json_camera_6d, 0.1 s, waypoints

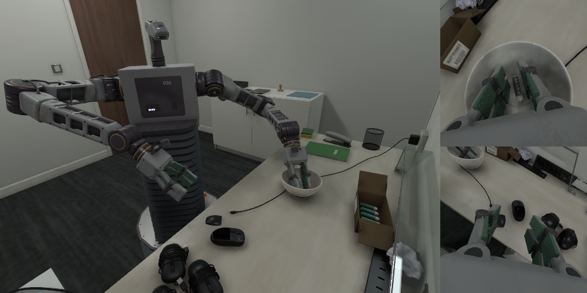R -111 122 671, 77 63 3, -31 42 -85, 60. L 312 147 835, 11 93 -34, -99 9 -7, 28. Camera 544, -4 -91 -42
{"right": {"position": [-0.111, 0.122, 0.671], "rotation": [0.552, -0.649, -0.523, -0.312, 0.420, -0.852], "gripper": 0.060}, "left": {"position": [0.312, 0.147, 0.835], "rotation": [0.036, -0.345, -0.938, -0.993, 0.091, -0.071], "gripper": 0.028}}

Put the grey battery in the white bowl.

{"right": {"position": [-0.110, 0.122, 0.671], "rotation": [0.552, -0.650, -0.522, -0.312, 0.420, -0.852], "gripper": 0.060}, "left": {"position": [0.310, 0.122, 0.830], "rotation": [0.036, -0.348, -0.937, -0.994, 0.084, -0.070], "gripper": 0.028}}
